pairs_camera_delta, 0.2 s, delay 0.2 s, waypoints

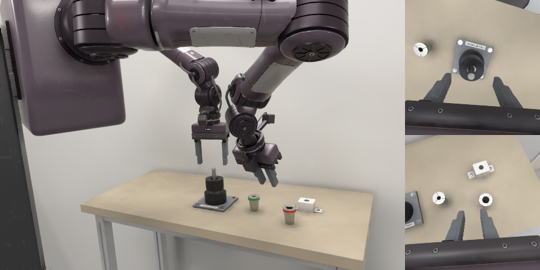R 175 121 895, 41 75 53, 73 8 -68, 27. L 32 81 1072, 7 98 19, -94 -1 35, 74. Base. Camera 434, -7 -98 -19

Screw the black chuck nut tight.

R: position x=+0 y=+0 z=+0 rotation rx=-0.1 ry=+0.0 rz=-0.2 | L: position x=-64 y=-29 z=-24 rotation rx=-1.5 ry=-21.5 rz=-4.0 | base forward=+0 left=+0 turn_left=+0.0
